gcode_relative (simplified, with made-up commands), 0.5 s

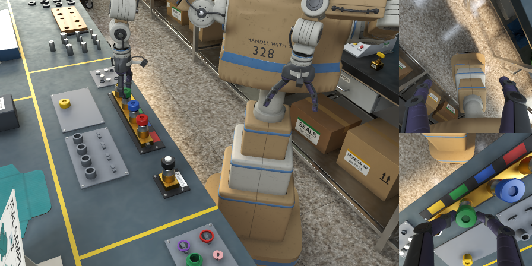R 158 -538 91, 0 0 -100, 100 -3 0, 32, tips 0 -23 145, 0 25 145. L 282 31 193, 0 0 -100, 0 -100 0, 126, tips 0 75 146, 0 -74 147. Base. Camera 1257 -131 828, -77 -9 -63, -15 99 4

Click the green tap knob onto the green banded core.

T1 G91 G1 X0.6 Y0.3 Z0.1 A0.0 B0.0 C0.0 S40.4
T1 M100 (thumb) 0.0 -41.5 18.1
T1 M100 (index) 0.0 54.3 28.5
T2 G91 G1 X-0.3 Y0.8 Z0.1
